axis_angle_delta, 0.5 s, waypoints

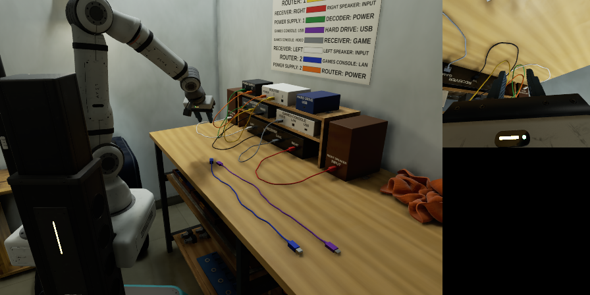R 433 -281 155, 56 -15 -81, 26 97 0, 37. Base. Camera -763 -423 491, 93 6 -36, 5 -100 -3

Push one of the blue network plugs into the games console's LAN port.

position: -7.5 0.4 -6.1; rotation: -0.01 0.03 1.00 14.0
